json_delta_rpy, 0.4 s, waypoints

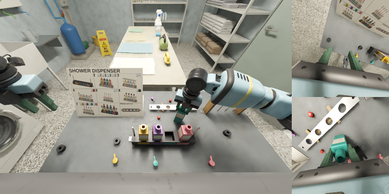R 482 -199 891, 0 -1 -100, -45 -89 1, 43. L 381 357 1055, 1 -1 -100, 15 -99 1, 52. Base. Head 0 48. Camera 182 0 1334, 67 0 -74, 0 -100 0

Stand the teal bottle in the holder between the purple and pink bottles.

{"right": {"position": {"x": -20.0, "y": 20.0, "z": 80.0}, "rotation": {"roll": 0.1, "pitch": -0.2, "yaw": 4.9}, "grip": 0.35}, "left": {"position": {"x": 0.0, "y": -0.2, "z": -0.1}, "rotation": {"roll": 0.1, "pitch": 0.1, "yaw": -0.1}}, "base": {"forward": 0.5, "left": 0.1, "turn_left": 0.0}}
